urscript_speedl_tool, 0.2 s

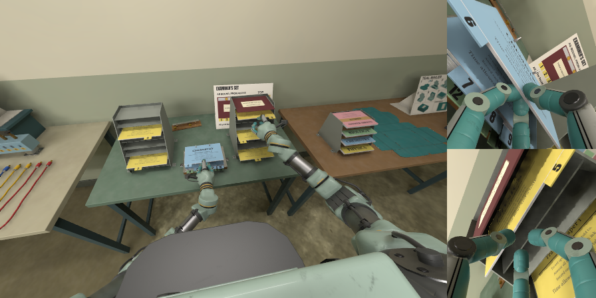R 187 484 643, -16 21 96, 3 98 -21, 18, tips 0 -17 146, 14 9 147, -15 8 147. L -103 631 486, -16 12 98, -3 -99 11, 0, tips 0 10 146, 5 -3 146, -4 -3 146. Base. Head -9 47. Camera 719, 0 73 68, 100 0 0

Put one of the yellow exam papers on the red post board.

speedl(in_tool([-0.002, -0.013, 0.088, 0.00, 0.00, 0.00]), a=5) # right
rq_move(223) # right
set_thumb([0.000, 0.000, 0.000]) # right
set_index([0.000, 0.000, 0.000]) # right
set_middle([0.000, 0.000, 0.000]) # right
speedl(in_tool([0.001, -0.023, 0.004, 0.46, 0.00, -0.01]), a=5) # left
rq_move(177) # left
set_thumb([0.000, 0.000, 0.000]) # left
set_index([0.000, 0.000, 0.000]) # left
set_middle([0.000, 0.000, 0.000]) # left
set_base([0.000, 0.000, 0.00])
set_head([0.00, 0.00])
